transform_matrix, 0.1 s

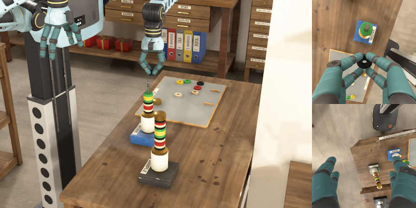R 343 -379 452, 0 0 -100, 0 100 0, 112, tips 19 -66 131, 19 66 131, -19 66 131, -19 -66 131. L 442 -6 262, 4 -9 -99, -90 -43 0, 4, tips 20 11 129, 19 -10 129, -19 -9 129, -19 11 129. Base. Camera 1265 -1345 953, -45 76 -47, 85 52 1
right matrix: -1.000 0.000 -0.002 0.343 0.000 1.000 0.000 -0.379 0.002 0.000 -1.000 0.452; gripper: 0.112; thumb: 0.019 -0.066 0.131; index: 0.019 0.066 0.131; middle: -0.019 0.066 0.131; ring: -0.019 -0.066 0.131
left matrix: 0.426 -0.904 0.042 0.442 -0.899 -0.428 -0.093 -0.006 0.102 0.003 -0.995 0.262; gripper: 0.004; thumb: 0.020 0.011 0.129; index: 0.019 -0.010 0.129; middle: -0.019 -0.009 0.129; ring: -0.019 0.011 0.129
base: 0.000 0.000 0.000

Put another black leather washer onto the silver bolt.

right matrix: -1.000 0.000 -0.001 0.343 0.000 1.000 -0.001 -0.379 0.001 -0.001 -1.000 0.452
left matrix: 0.432 -0.901 0.046 0.453 -0.894 -0.434 -0.111 -0.039 0.120 0.007 -0.993 0.288; gripper: 0.000; thumb: 0.018 0.000 0.124; index: 0.019 0.008 0.119; middle: -0.019 0.009 0.119; ring: -0.019 -0.008 0.119
